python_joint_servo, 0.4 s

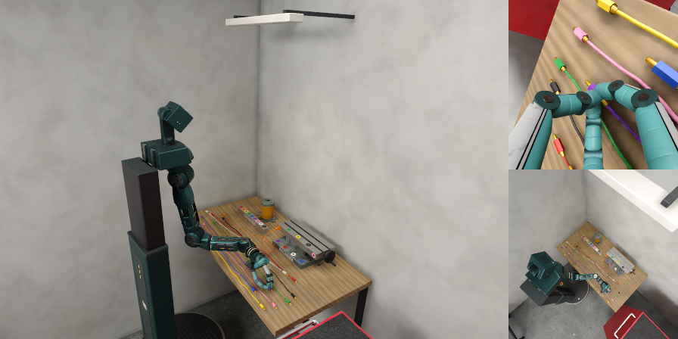R joints 48 3 91 -87 -48 -95, 265 -457 876, -9 -76 -64, 8 64 -77, 0, tips 0 1 145, 10 5 150, -9 5 151. Torso joints 693. Base. Camera -559 -1320 1940, 59 71 -37, 77 -64 2
arm.servo_j([0.844, 0.050, 1.586, -1.515, -0.844, -1.654])
arm.gripper.move(0.000)
arm.move_thumb(0.000, 0.001, 0.145)
arm.move_index(0.010, 0.005, 0.150)
arm.move_middle(-0.009, 0.005, 0.151)
torso.move(0.693)
base.move(0.000, 0.000, 0.000)

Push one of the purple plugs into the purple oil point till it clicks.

arm.servo_j([0.843, 0.052, 1.568, -1.529, -0.843, -1.633])
arm.gripper.move(0.047)
arm.move_thumb(0.000, 0.023, 0.126)
arm.move_index(-0.030, -0.018, 0.107)
arm.move_middle(0.032, -0.018, 0.106)
torso.move(0.735)
